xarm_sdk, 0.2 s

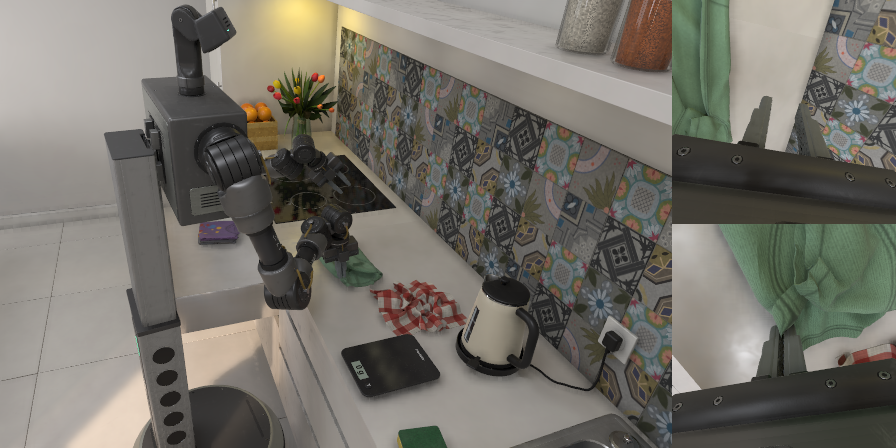R 447 -118 393, 14 -2 -99, 98 -13 14, 3. L 559 103 583, 69 -10 -72, 71 -9 70, 28. Base. Camera -219 -1240 1323, 43 75 -50, 88 -46 6
right.set_servo_cartesian([447.4, -118.0, 392.6, 172.0, 0.1, 82.5])
right.set_gripper_position(24)
left.set_servo_cartesian([559.2, 103.4, 582.9, 135.9, 0.2, 82.3])
left.set_gripper_position(216)
base.move(0.0, 0.0, 0.0)

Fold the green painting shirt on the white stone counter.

right.set_servo_cartesian([437.7, -125.4, 393.4, 170.6, -0.2, 82.4])
right.set_gripper_position(47)
left.set_servo_cartesian([559.0, 103.5, 583.1, 135.9, 0.2, 82.3])
base.move(0.1, 0.0, 0.0)
